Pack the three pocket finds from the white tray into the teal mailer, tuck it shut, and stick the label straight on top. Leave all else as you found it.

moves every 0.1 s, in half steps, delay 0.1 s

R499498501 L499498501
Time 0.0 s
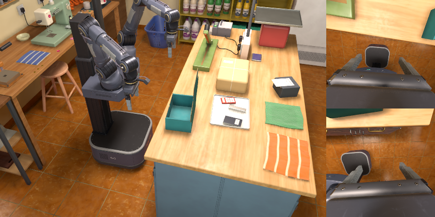C540 R456734538500600500477500403110e402652590 L510718639500600500477500403110e463655702

L504498498499502499500
L512500492498504496500
L530502482495508490500
L548504468494514486500
L566504454491518483500
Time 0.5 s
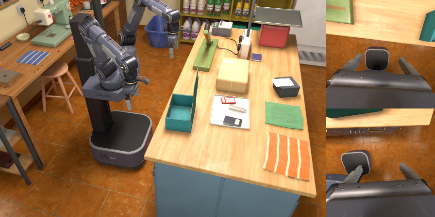C540 R456734538500600500477500403110e402652590 L514718636504600498473499404110e464656701

L578504447489522479500
L584504444489524476500
L585504442487524475500
L586504441487524475500
L584504441487524475500
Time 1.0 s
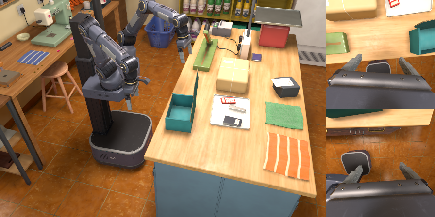C540 R456734538500600500477500403110e402652590 L535719622521597487454498411110e472663692

L578502444489522476500
L570502450489520479500
L556500462492516485500
L537500477494510489500
L516498488
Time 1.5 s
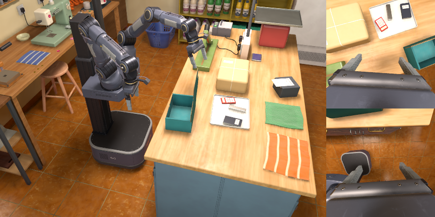C540 R456735538500600500477500403110e402652590 L554721609533591474439500421110e481675682

L504496496497502497500
L500498500
hold
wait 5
L496496504
hold
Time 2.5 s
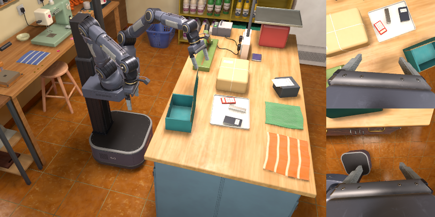C540 R456734538500600500477500403110e402652590 L554721608534590473438500421110e482675682

hold
L499498504
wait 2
L499498504
L499498507 B500500499
L499498510 B501500497
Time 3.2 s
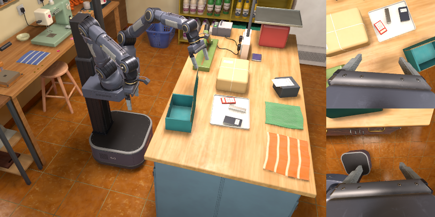C540 R456734538500600500477500403110e402652590 L554720608534590473438500421110e482675682

L499498513500498500500 B501500496
L501498514 B501499495
L501498517500498500500 B501499495
R497498503 L501498517500498500500 B502499493
L502500521500496500500 B503499492
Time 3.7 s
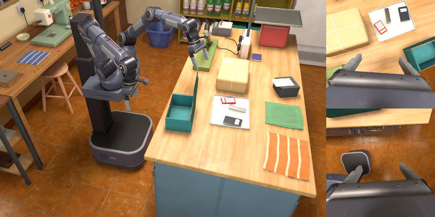C540 R454734537500600500476500403110e402652590 L554720608534590473438500422110e482673683

L503498524 B503499491
L503498527500496500500 B503499491
L501498528500496500500 B503499490
L501498531499496499500 B503499489
L503498532500494500500 B503499488
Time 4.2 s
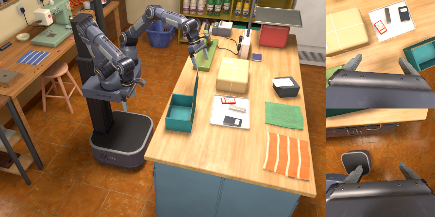C540 R451734534500600500472500404110e400652589 L554720608534590473438500422110e483669684

L505498537500494500500 B503499487
L505498537500494500500 B504498486
L505498539500494500500 B504498485
L503498541500494500500 B505498484
L504498544500494500500 B505499483
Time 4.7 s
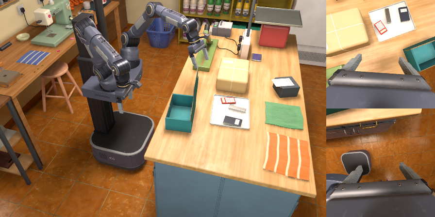C540 R446734531500600500468500405110e398652589 L554720608534590473438500421110e484666685

L505498545500494500500 B505498482
L506500546500492500500 B505498482
L507498549500492500500 B505498481
L505498551500492500500 B505498481
L507498555500492500500 B505498480
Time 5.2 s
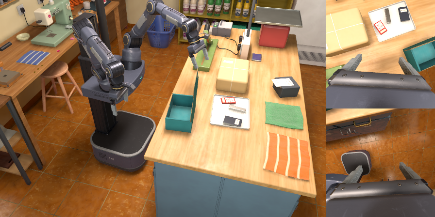C540 R438735527500600500461500408110e394652587 L554720608534590473438500422110e485661686

L507498552500492500500 B506498479
L507498555500490500500 B506498478
L507500558500490500500 B506497478
L506498559500490500500 B506497478
L506498559500492500500 B507497476
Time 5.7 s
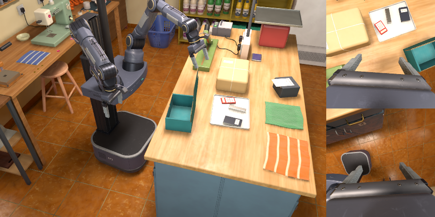C540 R431735523500600500455500411110e391652587 L554720609534590473438500421110e486658687

L509498559500492500500 B507498476
L510500563500490500500 B507498475
L509498562500490500500 B507497476
L507498563500490500500 B507497475
L507498563500490500500 B507497474
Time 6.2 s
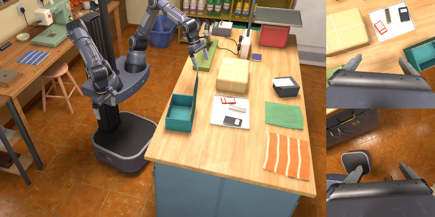C540 R421734520500600500448500415110e387652586 L554720609534590472438500422110e488655687

L507500566500488500500 B507497474
L507498566500488500500 B507497475
L509498568500490500500 B507497474
L509498568501490501500 B507497473
L507500566501490501500 B507497474
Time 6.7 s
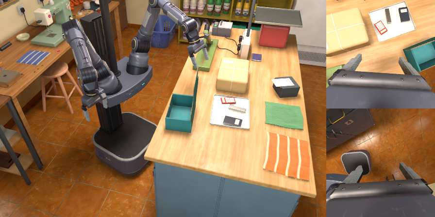C540 R410734516500600500440500420110e382652585 L554720609535590472438500421110e489652688

L507498566500488500500 B508497473
L509498568500488500500 B508497473
L510498569500490500500 B508497472
L509500568501490499500 B507497473
L509500568501490499500 B507497473
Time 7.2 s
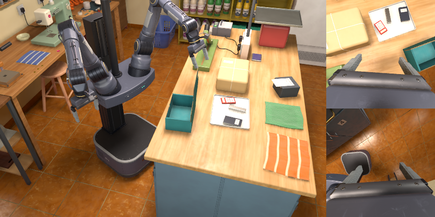C540 R398734514500600500433500426110e377652585 L554720608534590473438500421110e490651688

L509498568500488500500 B507497473
L509498568500488500500 B508497473
L509500568500488500500 B508497473
L509500565500490500500 B507497474
L509498565500490500500 B507498474
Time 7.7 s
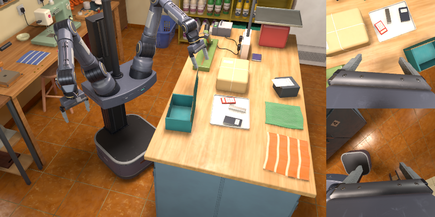C540 R386734513500600500426500433110e372652586 L554720608535590473438500421110e491651688

L506498568500490500500 B507498474
L509500565501490501500 B507497474
L509500562501490501500 B507497475
L506498562500490500500 B507497475
L507498563500490500500 B507497475
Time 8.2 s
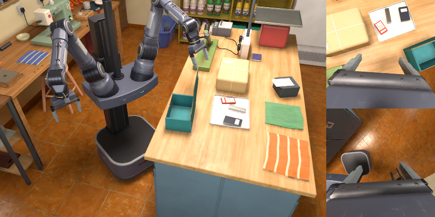C540 R375734513500600500420500440110e367652587 L554720608534590473438500422110e492652689

L509500562500490500500 B507497476
L507498558500490500500 B506498477
L509500559500490500500 B506498477
L508498556500490500500 B506498477
L507500555500492500500 B507497478
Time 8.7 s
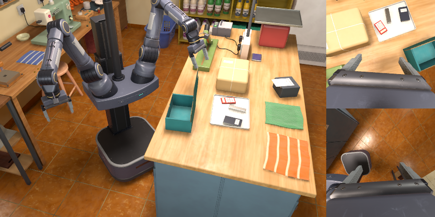C540 R364734514500600500415500447110e363652588 L554720609534590473438500421110e492654690

L507500552500492500500 B506497479
L507500552500492500500 B506498480
L507498552500492500500 B505498480
L507498549500492500500 B505498481
L506500546500492500500 B505498481
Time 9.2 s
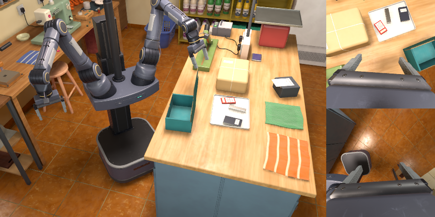C540 R355734515500600500411500453110e359652590 L554720609534590472438500422110e492657690

L506500544500492500500e490514529 B505498481
L508500542500492500500 B505498483
L506498541500494500500 B505498484
L505498539500494500500 B504499485
L505500537500494500500 B504499485
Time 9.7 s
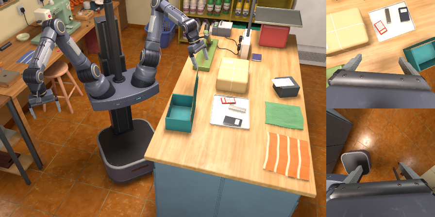C540 R347734517500600500409500459110e356652591 L554720608534590472438499421110e492660690

L504500534501494499500 B504498486
L506500532503494500500 B504498487
L504498528501496501500 B503499488
L504498528500496500500 B503499489
L504500525500496500500 B503499490
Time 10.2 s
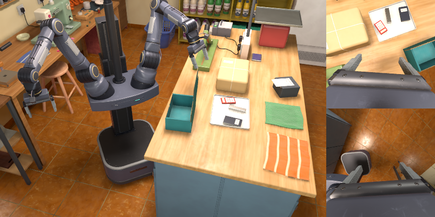C540 R341734519500600500407500464110e354652592 L554720608534590473438500422110e491662689

L501500523500496500500 B503499491
L504500520 B502499492
L504500520500498500500 B502499493
L502500515500498500500 B502499494
L501498514500496500500 B501500495
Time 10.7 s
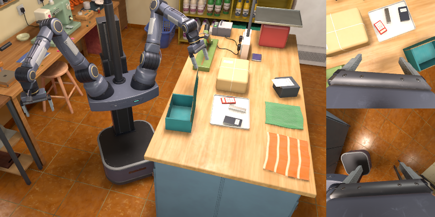C540 R337734520500600500406500467110e352652593 L554720608534590473438500422110e490664689

L502498513 B501500496
L502500510 B501500497
B501499498
L500500503
hold
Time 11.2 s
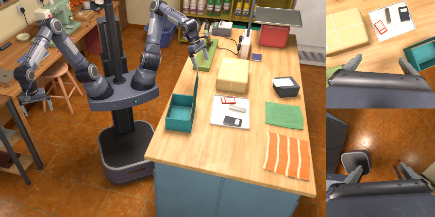C540 R336734521500600500405500468110e352652594 L554720608534590473438500422110e490665689

hold
hold
L501500499
L507502493500504500500
L518504484500510500500
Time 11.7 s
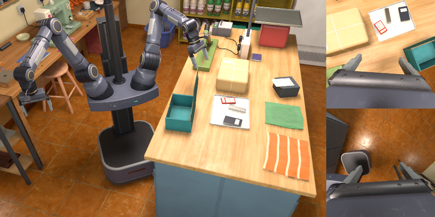C540 R336734521500600500405500468110e352652594 L554720608534590473438500422110e490665689

L534510466500522500500
L547516448500530500500
L556520435500536500500
L555522431500538500500
L550526427500540500500
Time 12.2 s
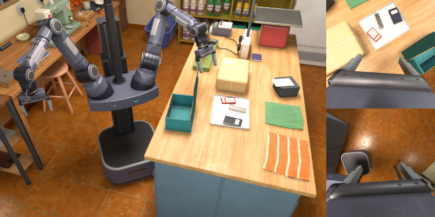C540 R336734521500600500405500468110e352652594 L565724597527590466421500438110e499661679

L545528427500538500500
L534522439500530500500e499458361
L526514451499524499500e470458340
L522510458500520497500e467474340
L522516458500522497500e489498363
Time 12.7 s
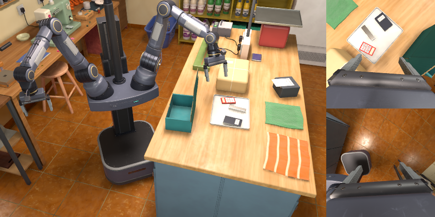C540 R336734521500600500405500468110e352652594 L574730581516590461407500462110e502651647

L524524441499528499500e517518377
L528532428497534500500e539532389
L529536418500540500500
L527536419500540500500
L526536421500538500500
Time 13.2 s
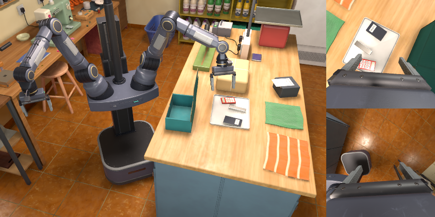C540 R336734521500600500405500468110e352652594 L581737563505591458401500490110e507656615

L527534422499538499500
L527534422499538499500
L529532424500538500500
L530532425500536500500
L529528435500532500500
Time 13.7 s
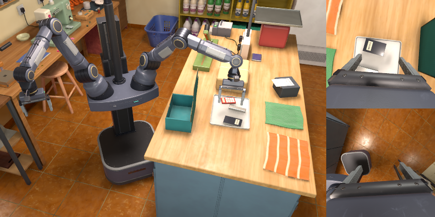C540 R336734521500600500405500468110e352652594 L588747543490591460403500524110e522673598

L522518452497524500500
L513510471497516500500
hold
L500500497
hold
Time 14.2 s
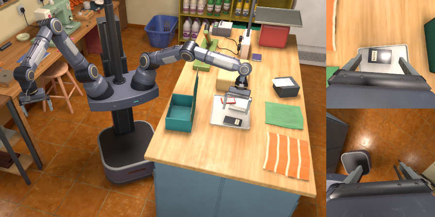C540 R336734521500600500405500468110e352652594 L592751534483591461408499539110e532689592

L500498500
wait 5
L497498500
hold
L497498500
hold
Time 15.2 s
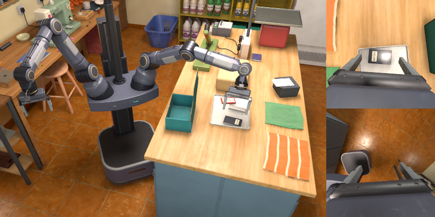C540 R336734521500600500405500468110e352652594 L592751534483591461408500538110e532689592

hold
L497508500
L496522496
L494544492e496516483
L492558490
L494556492
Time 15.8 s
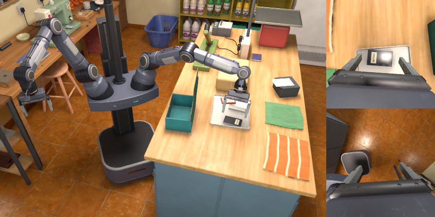C540 R336734521500600500405500468110e352652594 L591757532483591461408500538110e532690591

L497544497
L500534500
L499528501
L499514501
hold
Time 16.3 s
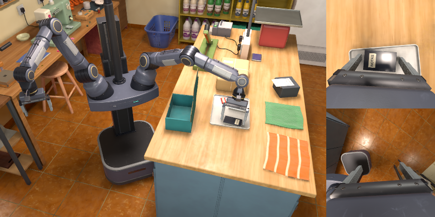C540 R336734521500600500405500468110e352652594 L591768531483591461408500538110e533694588

L499498501
L499498501500500500497
hold
L499498501500500500497
hold
L499498501500500500497
L499498501500500500497
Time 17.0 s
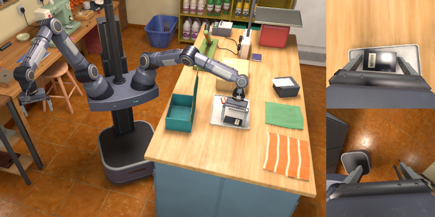C540 R336734521500600500405500468110e352652594 L591768531483591461408500538105e533694588

L499498501500500500497
L499498501499500499497
L499498501499500499497
L499498501500500500497
L500498503500500500497
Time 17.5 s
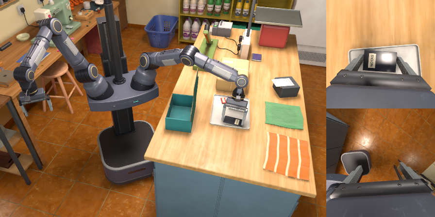C540 R336734521500600500405500468110e352652594 L591768531484590460408500538099e532694588

L500498503500500500497
L500498503500500500497
hold
L499498501500500500497
L499498501500500500497
L499498501500500500497
L499498501500500500497
L499498501500500500497
L499496501500500500497
L500486500500500500497
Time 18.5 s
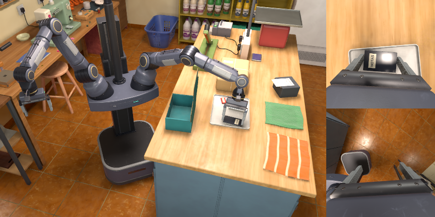C540 R336734521500600500405500468110e352652594 L591768531484591461408500538096e533694588

L500474506500498500497
L499466528503490500497
L496466555504482501497
L491476584506474503497
L487492604509468505497e467434530
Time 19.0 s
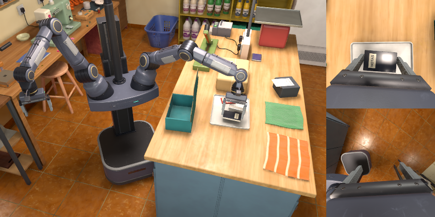C540 R336734521500600500405500468110e352652594 L590761538486591461405499530096e530687591

L478498610509466505497e463438532
L473498610509464505497e462438536
L465494606509466505500e462440541
L458490605510466507497e458440543
L450486600512466505500e453444546
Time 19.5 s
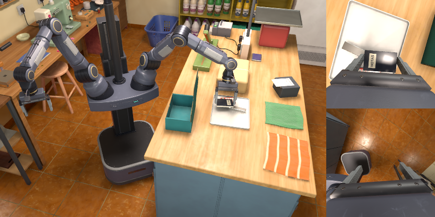C540 R336734521500600500405500468110e352652594 L583760568494594466400493497096e519668603

L442482596512464505497e446442554
L435476590509464505500e439444561
L432472578509466505500
L432472560509472505497
L441474538507478504500e454464572
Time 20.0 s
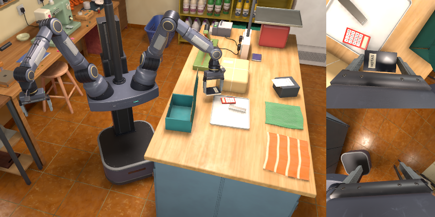C540 R336734521500600500405500468110e352652594 L568755588500596471405490469096e507656616

L449476529507480504497e461472573
L452478524506480503497e462480560
L451480515506482503497e452484524
L451478507506484503497e438488485
L451474504504484504497e429492465
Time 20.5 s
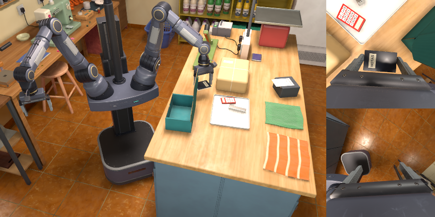C540 R336734521500600500405500468110e352652593 L555750594502597476413490452096e495649631

L445472498504480504497e416496456
L428466484507474504497e395502446
L416462464509468505497e381510438
L418466444509466505497
L430474428509466505500
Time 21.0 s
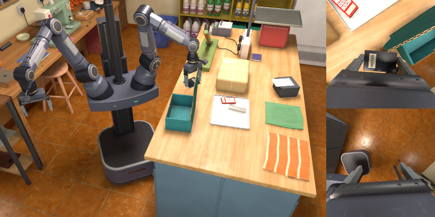C540 R336734521500600500405500468110e352652594 L538742589503598483426491433096e471649619

L441482414509466505500
L452490405509464505500
L464498400509464505500
L474504398507466507500e482548419
L482508397507466507500
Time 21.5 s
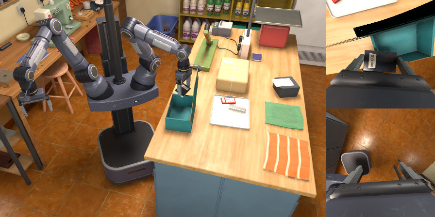C540 R336734521500600500405500468110e352652594 L524739562503600493453496412096e453661597

L488512400506466505500
L494514403507468504500
L496514421504474504500
L499510448503482503500e514534458
L501506469501488501500
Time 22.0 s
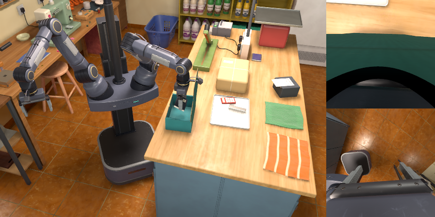C540 R336735520500600500405500468110e352652594 L522742541500600500476500403096e455670583

L502500489
hold
L501498501
hold
hold
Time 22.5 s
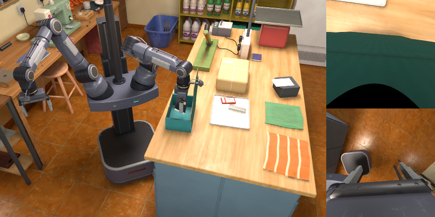C540 R336734521500600500405500468110e352652594 L522743539500600500479500402096e456673579

hold
hold
hold
L504500504
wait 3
L500510503
L500524503
